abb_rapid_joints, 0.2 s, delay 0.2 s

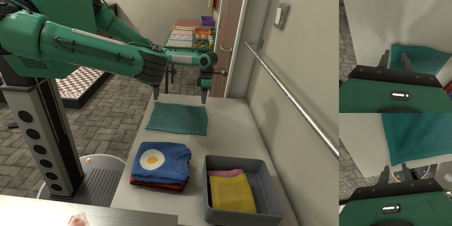R joints 73 -14 -105 81 76 -82 98, 399 210 50, -1 -9 -100, 1 -100 9, 36. L joints 44 27 -44 81 50 -97 35, 650 207 51, 0 -8 -100, 1 -100 8, 36. Torso joints 685. Base. Camera 561 -734 571, -8 83 -55, 99 11 3
T_ROB_R: MoveAbsJ [72.6,-14.3,-104.8,80.7,75.6,-82.2,98.5], vmax, fine, tool0;
T_ROB_R: g_MoveTo 35.9;
T_ROB_L: MoveAbsJ [44.0,26.5,-44.5,81.1,50.4,-96.7,35.0], vmax, fine, tool0;
T_ROB_L: g_MoveTo 35.6;
Set_torso [684.7];
Set_base [0.0,0.0,0.0];

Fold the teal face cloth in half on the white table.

T_ROB_R: MoveAbsJ [70.7,-14.9,-107.4,78.4,74.5,-79.6,97.9], vmax, fine, tool0;
T_ROB_L: MoveAbsJ [42.5,25.8,-45.2,78.7,49.2,-93.7,33.8], vmax, fine, tool0;
Set_base [0.2,0.0,0.0];
